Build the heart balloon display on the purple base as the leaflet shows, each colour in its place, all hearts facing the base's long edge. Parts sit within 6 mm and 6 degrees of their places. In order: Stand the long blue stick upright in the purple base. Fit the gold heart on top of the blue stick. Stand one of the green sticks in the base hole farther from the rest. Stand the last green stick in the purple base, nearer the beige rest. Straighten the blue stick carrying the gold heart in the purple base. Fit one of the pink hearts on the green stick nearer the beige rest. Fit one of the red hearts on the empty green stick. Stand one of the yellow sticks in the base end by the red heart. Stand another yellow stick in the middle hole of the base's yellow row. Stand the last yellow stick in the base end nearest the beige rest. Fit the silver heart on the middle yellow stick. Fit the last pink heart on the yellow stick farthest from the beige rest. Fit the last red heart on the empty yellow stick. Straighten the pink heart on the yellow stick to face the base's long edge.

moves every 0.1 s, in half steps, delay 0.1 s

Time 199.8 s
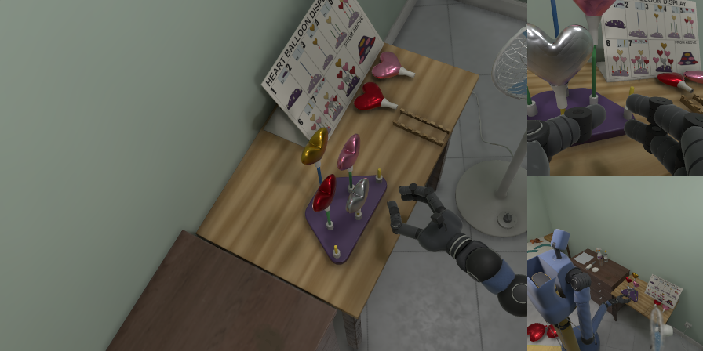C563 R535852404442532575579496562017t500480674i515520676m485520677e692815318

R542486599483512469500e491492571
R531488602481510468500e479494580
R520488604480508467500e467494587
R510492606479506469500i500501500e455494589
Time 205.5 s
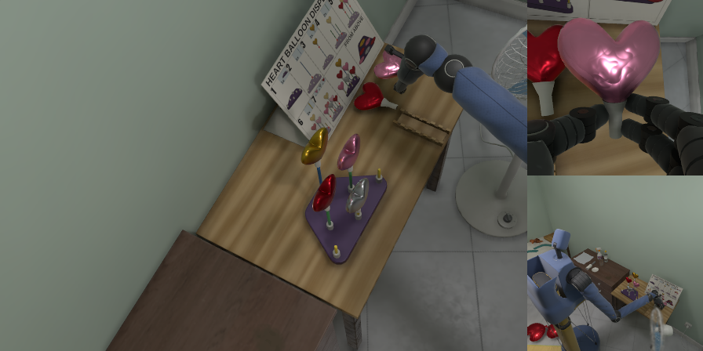C563 R548857493497589545562466571012t500482675i515518678m485516677e639809366

R511464395529500517500e626516455
R509466389528500519500e633500471
R505466389528498519500e630484488
R500470389525498521500e615476498
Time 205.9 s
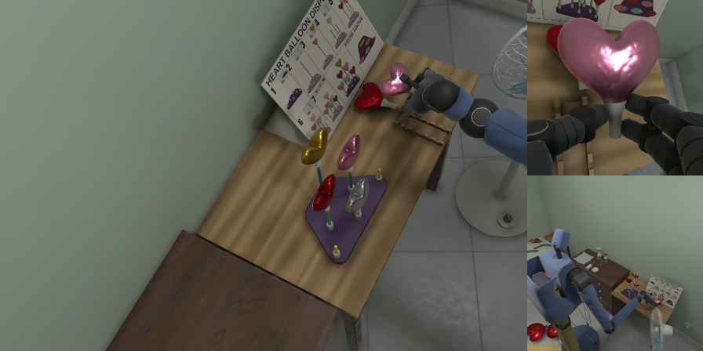C563 R550849471486578562566461564012t500482675i515518678m485516677e669810360

R494470388524498523500e601468510
R492474387521498524500e580468510
R488476386520496526500e557478501
R484478384517496526500e538494483
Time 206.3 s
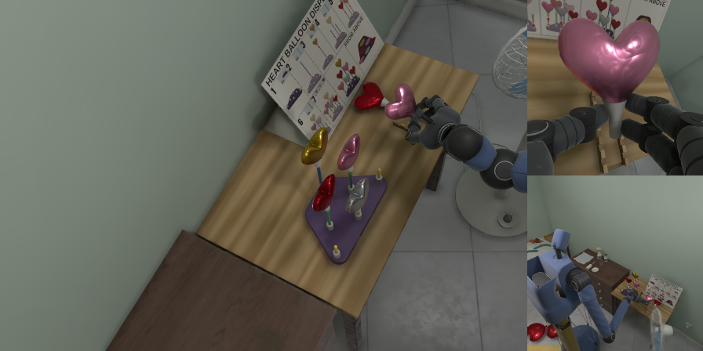C563 R548843449472564571572464560012t500482675i515518678m485516677e689801364

R483480383516498528500e523512460
R480482384515498530500e516520445
R477484385512496530500e514524436
R474486383511496529500e513524434
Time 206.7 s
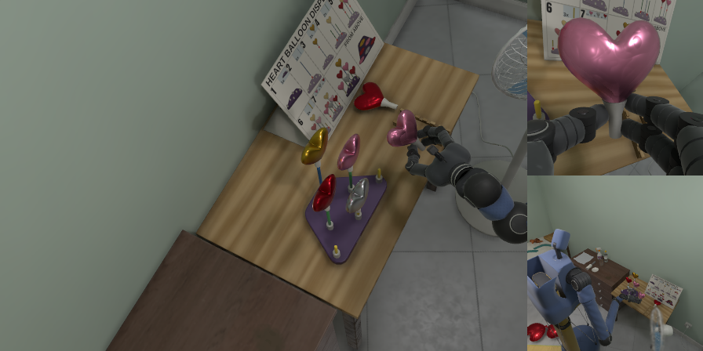C563 R544839426459551576577475559012t500482675i515518678m485516677e693805353

R473488384510496531500e512520435
R469492387509494533500e510516439
R466494387509494533500e508516442
R462494387509494533500e499516446
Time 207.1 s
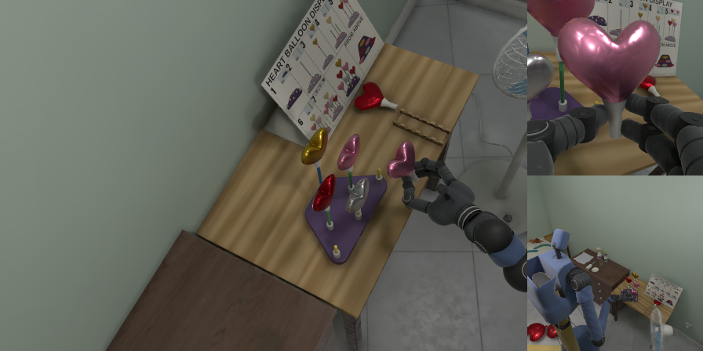C563 R538837403446537576579489561012t500482675i515518678m485516677e695810338

R458496390510492531500e493516449
R450498392510492531500e482520452
R442502397508492530500e471522455
R433508405507492527500e454524459
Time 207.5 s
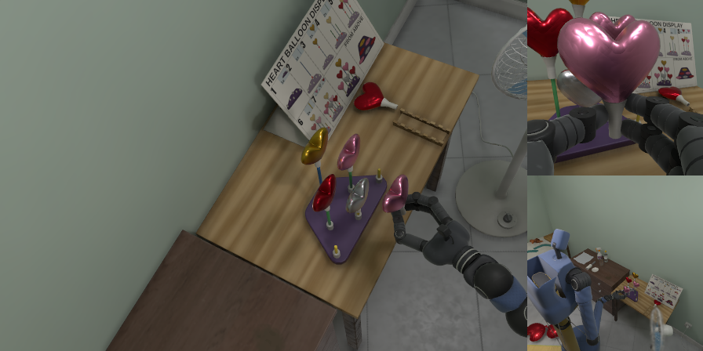C563 R528836382437520575577502564012t500482675i515518678m485516677e691815325

R421512417509492524500e440526467
R409520437508494518500t500522490i500478491m500485494e425528477
R401528458507494511500t500517493i500482493m500489496e414526489
R399532483506494506500t500518492i500481492m500488495e408522502
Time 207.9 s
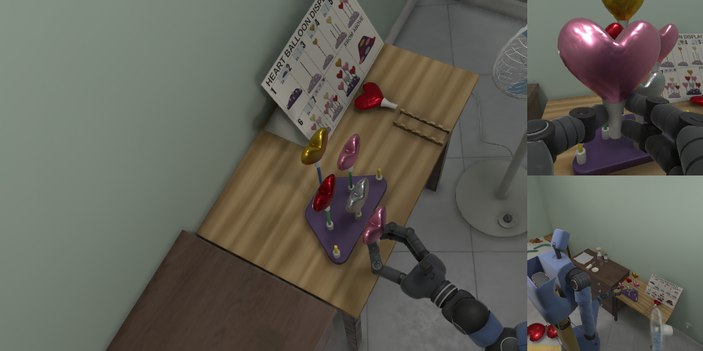C563 R510840369432507573574509567013t500482675i515518678m485516677e675820317

R403534503e411516510
R417530519503496502500t500521490i500479491m500485494e420512518
R435524524506498506500t500524488i500477490m500483493e435506520
R461516519504498505500t500525488i500476490m500482493
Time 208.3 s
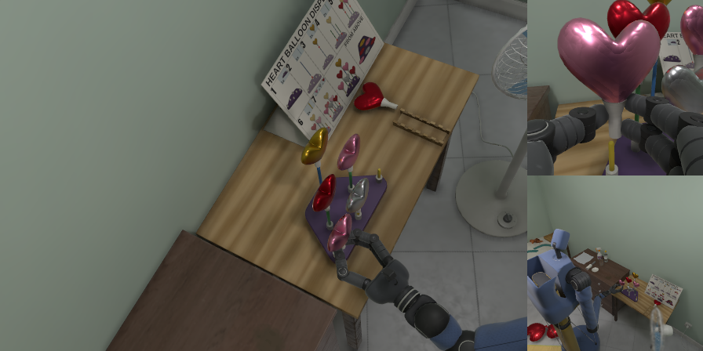C563 R492846371431502572572509569013t500482675i515518678m485516677e658824318

R483506509
hold
R502498497500500500500t500520491i500480492m500487495
Rt500517493i500482493m500489496
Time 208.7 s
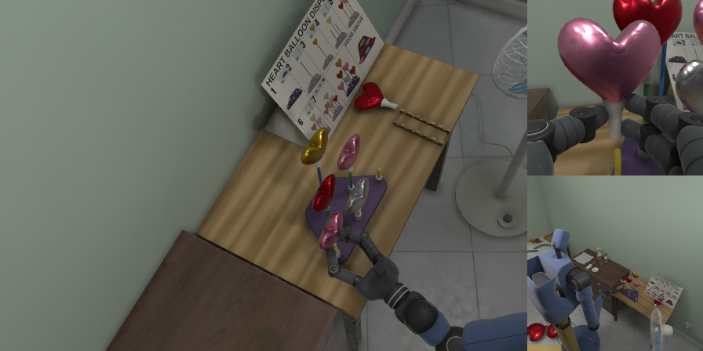C563 R490847373430501572572509569012t500482675i515518678m485516677e656824319

hold
R501502498
R504506498
R506510497499500497500
R505510496
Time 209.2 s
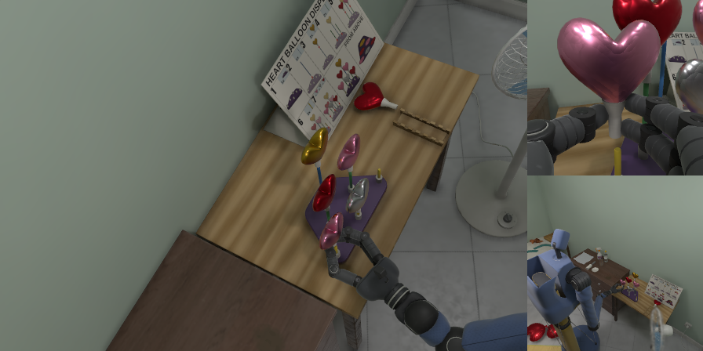C563 R490848373430501572572509569013t500482676i515518678m485516677e657824318

R502510497
R500510496
R501510498
R501510498
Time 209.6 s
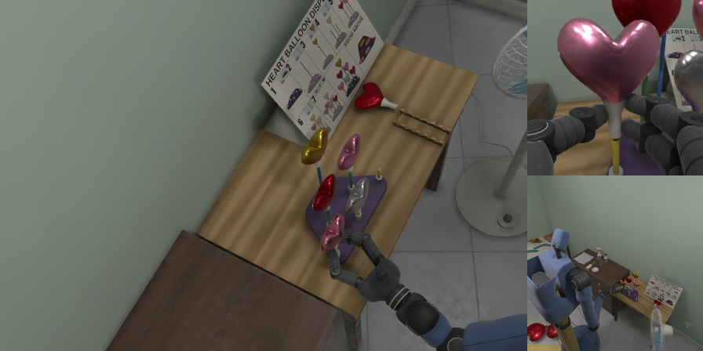C563 R491851372431502572572508569013t500482676i515518678m485516677e656824318

R501510498
R500510496
R500510496
R499512497
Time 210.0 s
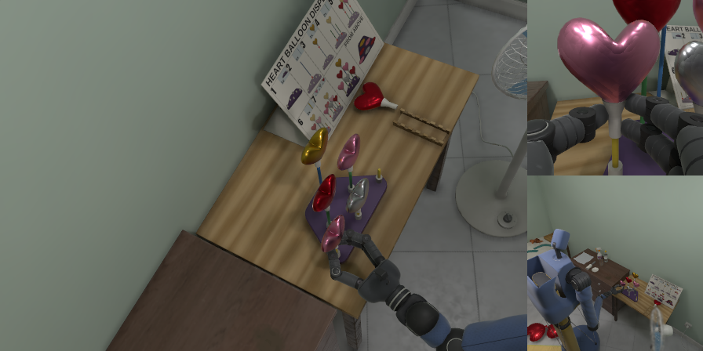C563 R491853373431502572572508569013t500482676i515518678m485516677e656824317

R499512497
R499510497
R502510497
R501510498
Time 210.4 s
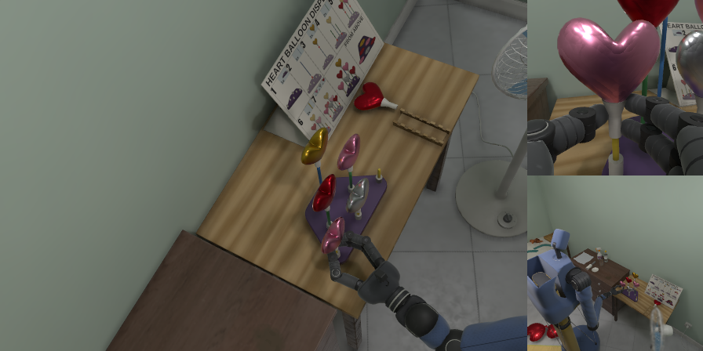C563 R491855373431502572572508569013t500482676i515518678m485516677e655824316

R499512497
R499510497e493500512
R501498498t500518492i500481492e497500505
R501498498t500520491i500480492m500487495
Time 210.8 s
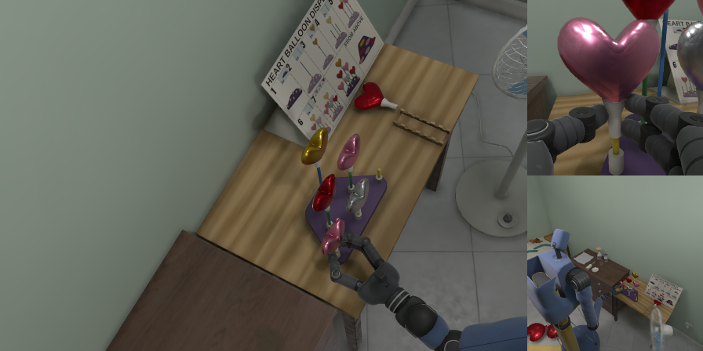C563 R491857373430502572572508569012t500482676i515518678m485516677e655824317

hold
hold
hold
hold
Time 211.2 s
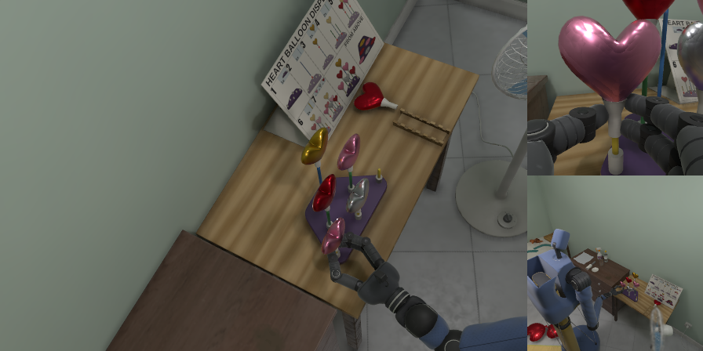C563 R491857373431502572572508569012t500482676i515518678m485516677e655824316

Rt500518492i500481492m500489495
R502498497t500508497i500491497m500495498
Rt500499500i500501500m500501500
Rt500498500i500502500m500502500
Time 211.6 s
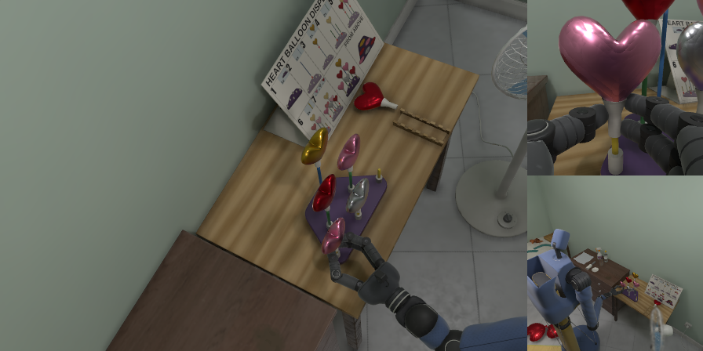C563 R491857373431502572572508569014t500481676i515519678m485516677e655824316

Rt500497500i500503500m500503500
Rt500497500i500503500m500504500
Rt500492500i500507500m500509500
Rm500508501
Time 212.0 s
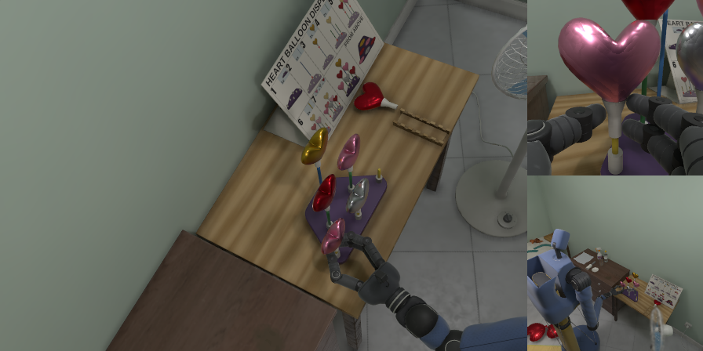C563 R491857373431502572572508569023t500477676i515523678m485521677e655824316

hold
hold
Rt500499501m500502500
R504498493
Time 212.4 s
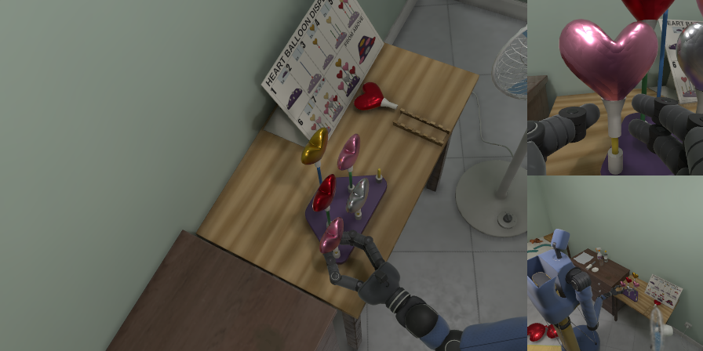C563 R491857373431502572572508569033t500471676i515528678m485527678e655824316

R510498487
R518498478
R524498470
R529500466
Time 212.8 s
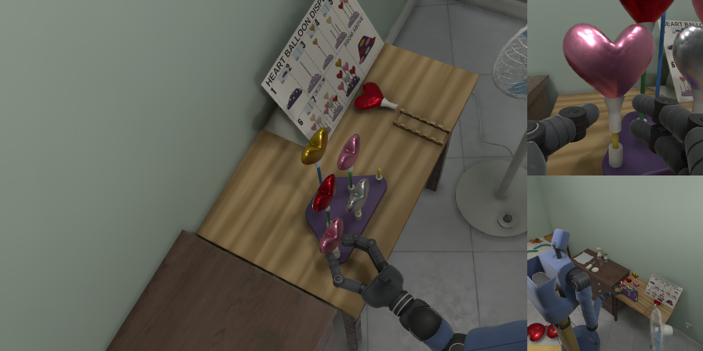C563 R494857369430502572572508569034t500471677i515528678m485528678e658824314

R532498465
R523498476e518498501
R512500488
hold
